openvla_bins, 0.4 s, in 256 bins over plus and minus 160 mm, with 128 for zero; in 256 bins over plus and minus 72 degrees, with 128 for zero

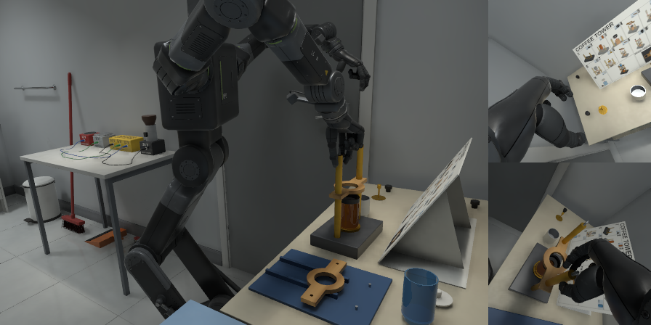R 250 -6 899, 5 96 26, 69 -22 69, 24, tips 15 28 124, 23 66 125, 6 66 125, -10 41 66, -21 40 59. L 385 -273 1245, 5 96 26, -86 -9 50, 70, tips 15 -4 124, 24 -89 126, 6 -90 126, -10 -40 66, -22 -39 59. Base. Camera 503, -5 -96 -27

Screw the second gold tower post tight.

127 129 128 127 96 120 63 128 128 128 128 128 128 128 128 128 128 128 128 128 127 129 128 128 127 128 128 128 187 128 128 128 128 128 128 128 128 128 128 128 128 128 128 128 128 128 128
